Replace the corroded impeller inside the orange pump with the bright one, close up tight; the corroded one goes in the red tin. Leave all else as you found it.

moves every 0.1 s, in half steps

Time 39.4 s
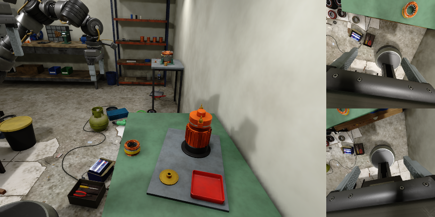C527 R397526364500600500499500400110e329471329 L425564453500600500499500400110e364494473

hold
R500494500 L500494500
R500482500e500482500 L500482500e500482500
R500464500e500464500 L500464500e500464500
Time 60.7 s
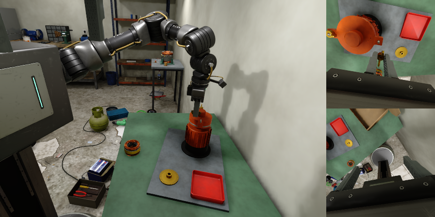C527 R471507303500600500461500408110e394451297 L535586409501600500471501404017e494505453

L374524483499540502500e476504546
L392564485499546502500e493526534
L418598489501548503500
L443624493501550503500
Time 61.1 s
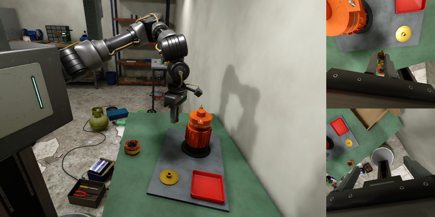C527 R470507303500600500461500408110e394451297 L514597406501600501445501417017e492508459

L464634494499548502500
L479636496497544501500e529592495
L487634499497540501500e525606497
L494622501500532500500e521596492
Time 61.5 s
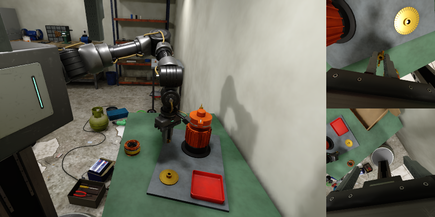C527 R471507303500600500461500408110e394451297 L509619405500600500424500435017e498525458

L499608502500524500500e515578491
L501584498e510566492
L498564499e504556500
L498540499e501538498
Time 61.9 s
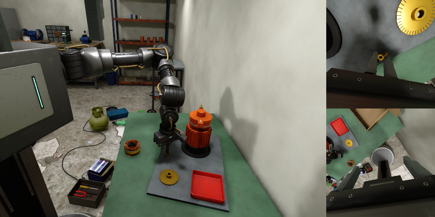C527 R471507303500600500461500408110e394451297 L509640406499600500416500446016e500539456

L499524502
hold
hold
hold
hold
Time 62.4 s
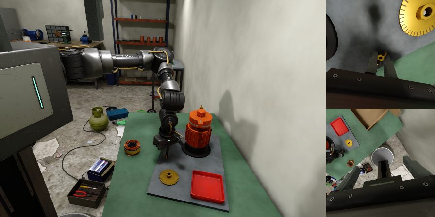C527 R470507303500600500461500408110e394451297 L509644406500600500416500446016e500542456

hold
L500500500500500500512
hold
hold
hold
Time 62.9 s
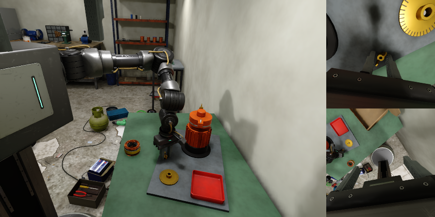C527 R470507303500600500461500408110e394451297 L509644406500600500416500446028e500542456

L498486499
L498464499
L501432498498504499506
L500404500500512500500
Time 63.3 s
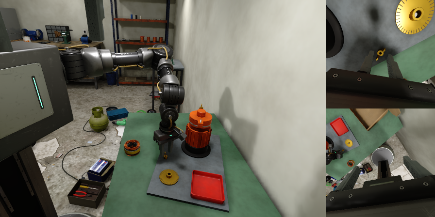C527 R471507303500600500461500408110e394451297 L509635406500600500415500447034e499538458

L503382502500520500500
L506370506502526501500e482418514
L516366512500532500500e473406516
L525368520502538501500e469400516
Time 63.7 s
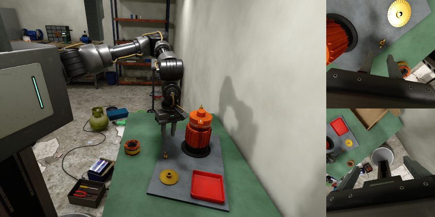C527 R470507303500600500461500408110e394451297 L511611407500600500407500463034e496524461

L540378534502540501500e464410516
L555390548502540501500e465430518
L572412562500542500500e468442513
L588436574500542500500e478458505
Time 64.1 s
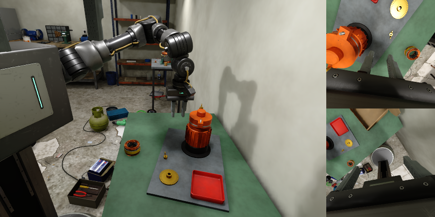C527 R470507303500600500461500408110e394451297 L520592415500600500401500486034e489509465

L600460581500540500500e492474495
L603482585503536499500e507492485
L597494582503532499500e515498476
L588502574503526499500
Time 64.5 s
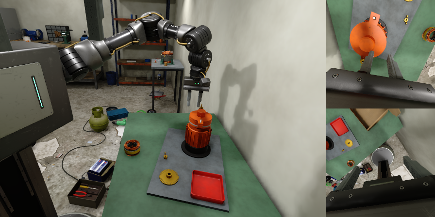C527 R471507303500600500461500408110e394451297 L541587433499600500401499513034e489506463

L575502561501520498500
L559502549501512498500
L538502533501506498500
L518502516
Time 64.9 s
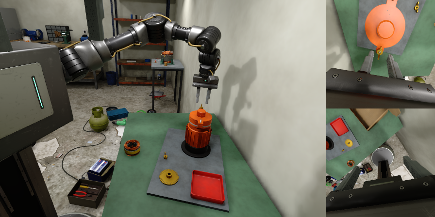C527 R471507303500600500461500408110e394451297 L551587441499600500402499521034e493507457

L505500503501502498500
L500500500
hold
L500502500
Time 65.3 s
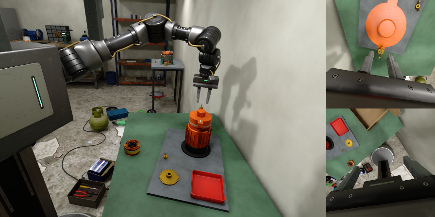C527 R470507303500600500461500408110e394451297 L552587441500600500402500522034e493507457

L500514500
L500526500
L498536499
L500538500
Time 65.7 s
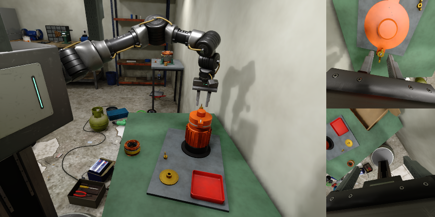C527 R470507303500600500461500408110e394451297 L552592441500600500402500521034e493509458

L500530500
L500518500
L498506499
hold
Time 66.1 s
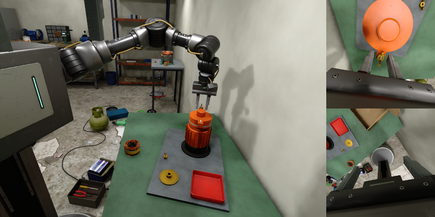C527 R471507303500600500461500408110e394451297 L552595441500600500402500521034e494512458

hold
L500500500500500500466
hold
hold
hold
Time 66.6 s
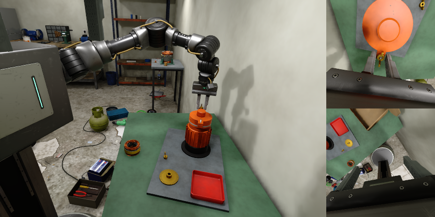C527 R471507303500600500461500408110e394451297 L551595441500600500402500521018e494512458

hold
hold
L500498500500492500500
L500498500500456500500
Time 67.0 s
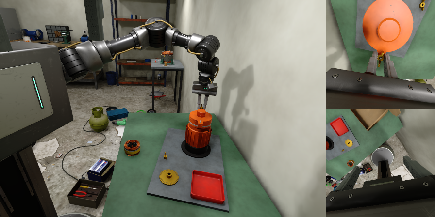C527 R470507303500600500461500408110e394451297 L551595441500600500402500518017e494512458

L500498500500414500500
L500498500500388500500
L500500500500382500500
L501500498500382500500
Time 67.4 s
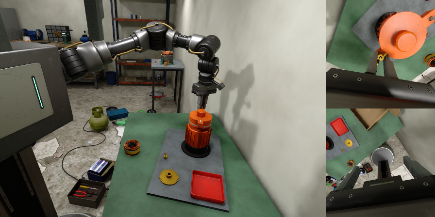C527 R470507303500600500461500408110e394451297 L551595441500600500409500458016e494515459

L501500498501382498500e501508503
L501500498501382498500e500500500
L501500498500388500500
L500500500500424500500
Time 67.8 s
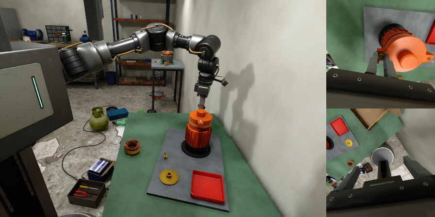C527 R470507303500600500461500408110e394451297 L551595441500600500472500404016e495516460

hold
hold
hold
L501500498500500500510
hold
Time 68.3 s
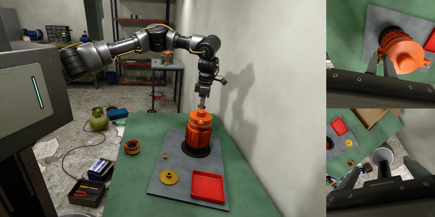C527 R470507303500600500461500408110e394451297 L551595441500600500479500402016e495517460

hold
hold
L500496500
L499482502e494482499
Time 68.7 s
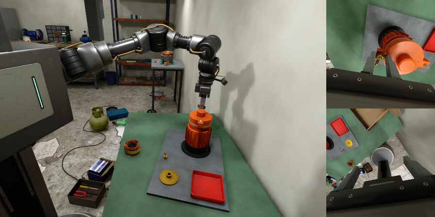C527 R471507303500600500461500408110e394451297 L552595441500600500479500402026e495517460

L499466502e494472494
L505460503e494464487
L512466507500500500474
L523480516
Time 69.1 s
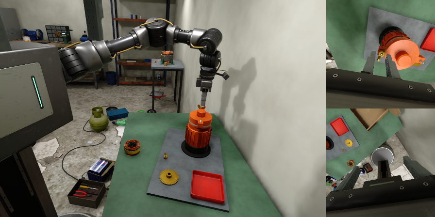C527 R470507303500600500461500408110e394451297 L553589442500600500479500402026e494511457

L527496524
L516512527
L497520524
L477522518
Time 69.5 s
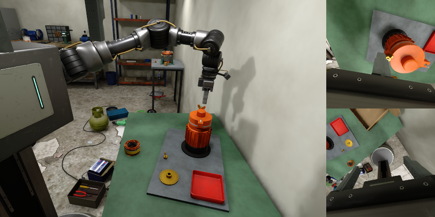C527 R471507303500600500461500408110e394451297 L555591447499600500479500402000e496513455

L463518510
L453510492
L452504475
L464500456
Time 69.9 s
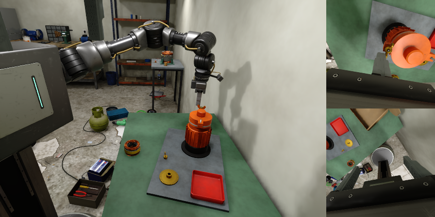C527 R470507303500600500461500408110e394451297 L547593445500600500479500402000e491514465

L483500444
L509498440e519490462
R499500497 L534498448e529488442
L554498474
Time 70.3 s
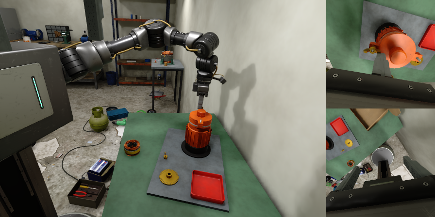C527 R470507303500600500461500408110e394451297 L549592436500600500479500402000e493513460

L560500502
L551500532
L531500552
L502500560
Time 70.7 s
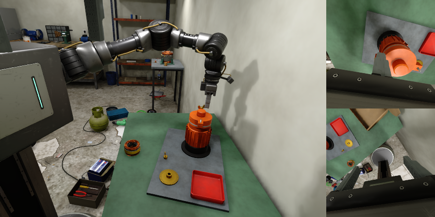C527 R471507303500600500461500408110e394451297 L558592441499600500479500402000e498514451

L477500556
L453498537
L440498512
L442498483
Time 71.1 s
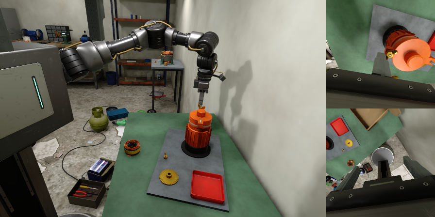C527 R471507303500600500461500408110e394451297 L549592447500600500479500402000e492514462

L454498460
L482498442e500490493
L508498439
L535498451
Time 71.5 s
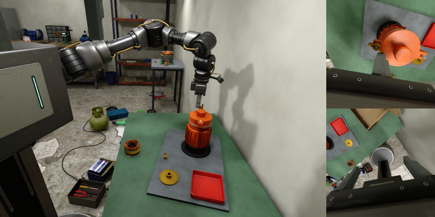C527 R470507303500600500461500408110e394451297 L547592438500600500479500402000e492513463

L553500472
L558500501
L554500527
L532500551
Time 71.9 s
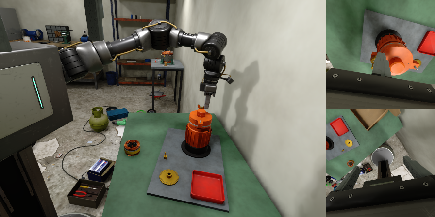C527 R471507303500600500461500408110e394451297 L557592438499600500479500402000e498513452

L507500561
L477500556
L453498541
L440498512e456490571
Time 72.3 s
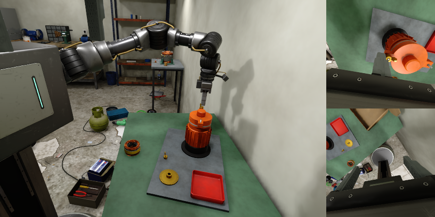C527 R471507303500600500461500408110e394451297 L553592447500600500479500402000e495514458

L439498488
L455498458
L478498444
L509500440
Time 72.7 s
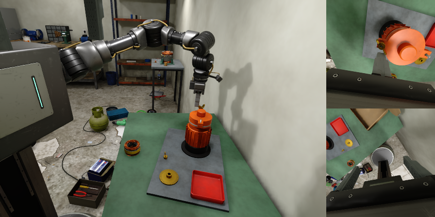C527 R470507303500600500461500408110e394451297 L545592440500600500479500402000e490513465

L533500447
L553498472
L559498497
L552500526
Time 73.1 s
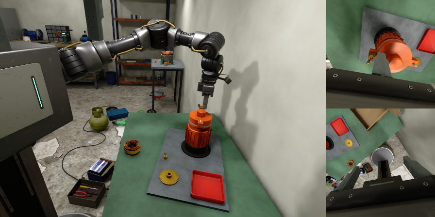C527 R470507303500600500461500408110e394451297 L555592436499600500479500402000e496513454

L534500547
L505500560
L482500559
L455500543e462492568
